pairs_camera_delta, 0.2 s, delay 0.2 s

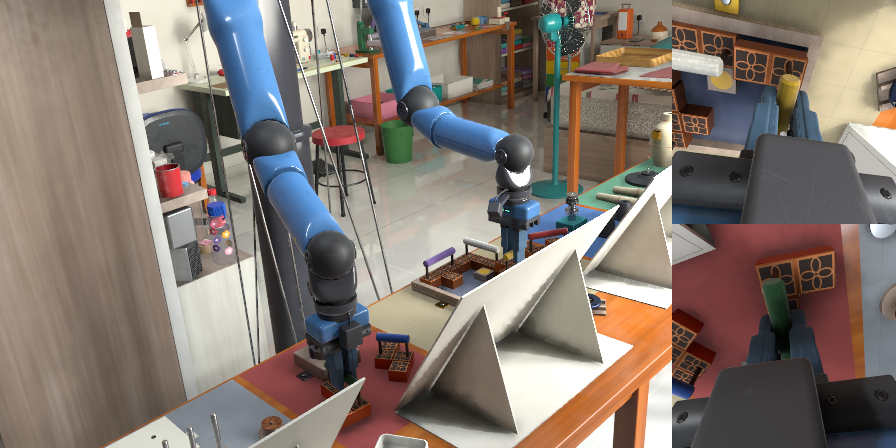R 12 253 1158, 9 92 37, -82 28 -50, 15. L 377 64 1486, 9 93 37, 66 22 -72, 15. Base. Camera 1501, -10 -93 -37

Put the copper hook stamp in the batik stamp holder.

R: position x=+13 y=-79 z=-9 rotation rx=+0.4 ry=+5.2 rz=+2.0 grip=-15 | L: position x=+4 y=+12 z=+6 grip=-15 | base forward=+0 left=+0 turn_left=+0.0
